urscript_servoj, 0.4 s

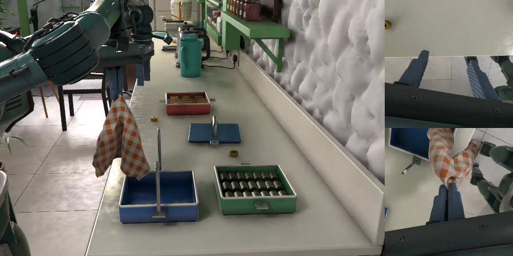R joints 116 36 -87 109 -64 100 -38, 373 -115 269, 0 0 -100, -91 -41 0, 2. L joints 107 50 -92 92 -79 101 -161, 483 268 212, 0 0 -100, -41 -91 0, 60. Torso joints 506. Base. Camera 329 -1102 534, 21 92 -34, 97 -23 0
servoj([2.0283, 0.6302, -1.5247, 1.9053, -1.1087, 1.7411, -0.6718]) # right
rq_move(250) # right
servoj([1.8615, 0.8747, -1.6042, 1.6119, -1.3772, 1.7559, -2.8149]) # left
rq_move(115) # left
set_torso([0.506])
set_base([0.000, 0.000, 0.0000])

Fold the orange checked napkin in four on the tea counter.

servoj([2.0035, 0.5360, -1.4818, 1.9087, -1.1106, 1.7225, -0.7899]) # right
rq_move(255) # right
set_base([0.000, 0.000, -0.0001])
